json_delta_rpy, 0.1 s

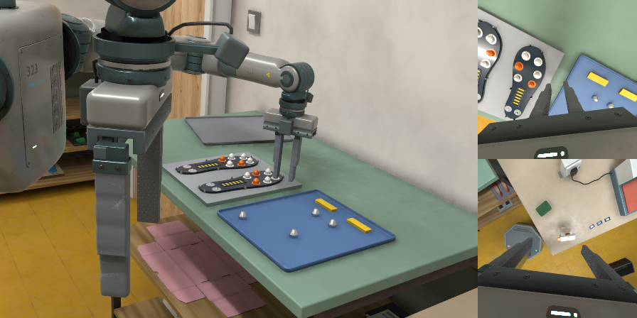R 394 -456 321, 0 0 -100, 0 -100 0, 128. L 591 394 62, -1 0 -100, 94 -35 -1, 31. Base. Camera 503 -921 595, -2 93 -36, 100 5 7

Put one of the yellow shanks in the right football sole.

{"left": {"position": {"x": 18.6, "y": -8.5, "z": -0.9}, "rotation": {"roll": -0.1, "pitch": 0.1, "yaw": 8.8}}}
